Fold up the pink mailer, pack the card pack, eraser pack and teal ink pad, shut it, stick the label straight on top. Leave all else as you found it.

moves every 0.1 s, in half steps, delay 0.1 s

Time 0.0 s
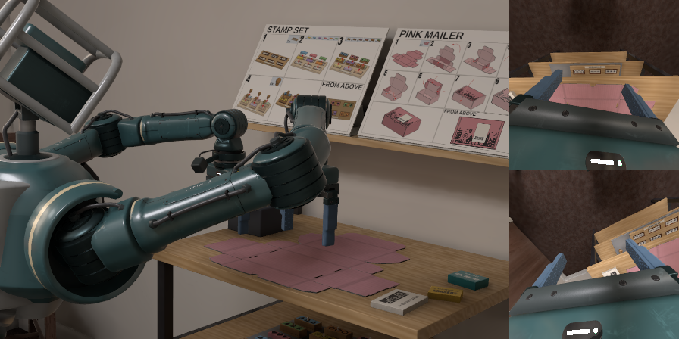C511 R525604603501600499445501584110e513560530 L487619676500600500445500583110e419574704

hold
R500494500 L500494500
R500482500e500482500 L500482500e500482500
R500466500e500464500 L500466500e500464500
R500454500e500456500 L500454500e500456500
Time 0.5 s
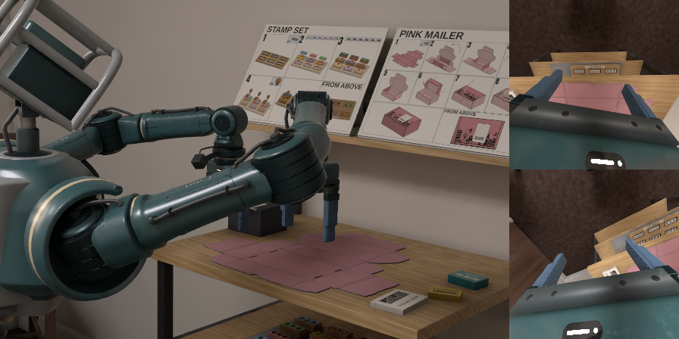C511 R525600603500600499445501584110e513556530 L487615676500600500445500583110e419570704

R500450500e499456502 L500450500e501456498
R500452500e499458502 L500452500e501456498
R500458500e500460500 L500458500e500460500
R500460500e500460500 L500462500e500460500
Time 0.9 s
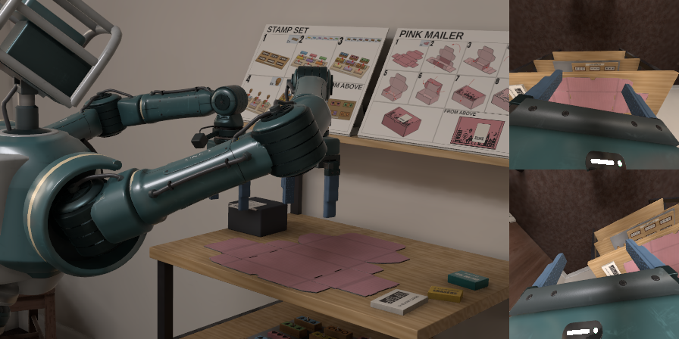C511 R525589603501600499445501584110e513547530 L487604677500600500445500583110e419561703

R500464500e500460500 L500464500e500462500
R500470500e501462498 L500468500e499464502
R500482500e502474499 L500482500e499474502
L500496500
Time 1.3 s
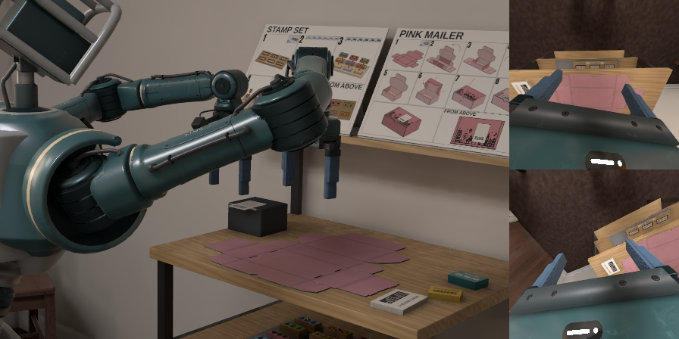C511 R525583603501600499445501584110e513539530 L487598676500600500445500583110e419553704

hold
hold
hold
hold
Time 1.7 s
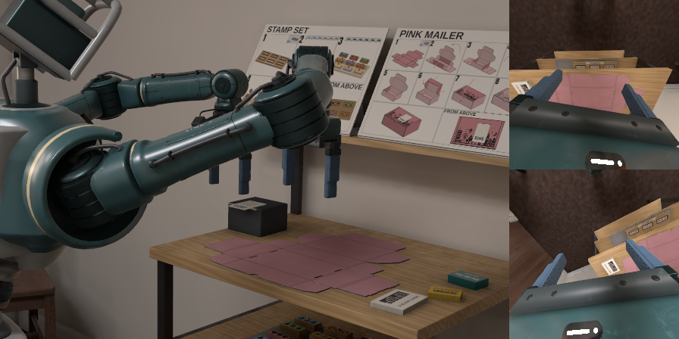C511 R525583603501600499445501584110e513540530 L487598676500600500445500583110e419553704

B504500502
B513502506
B526504512
B539505518
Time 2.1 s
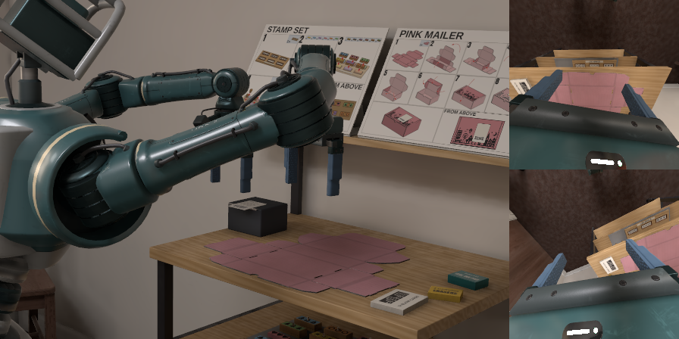C511 R529583608501600500444501583110e518539536 L489598681500600500443500582110e421553708

B549507523
B556508527
B560509529
B562509530
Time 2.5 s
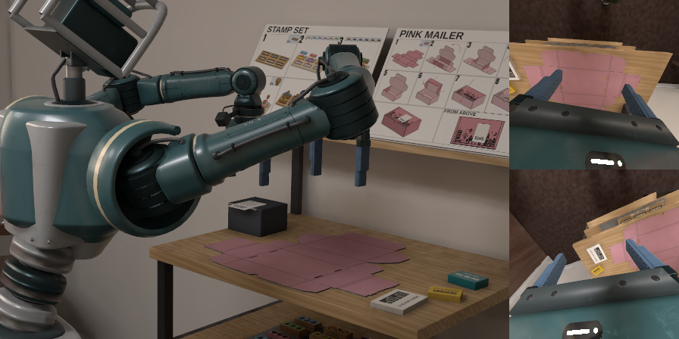C511 R544583634501600499438501578110e539539561 L499598704500600500437500578110e429553725

B560509529
B556508527
B549507523
B540506519
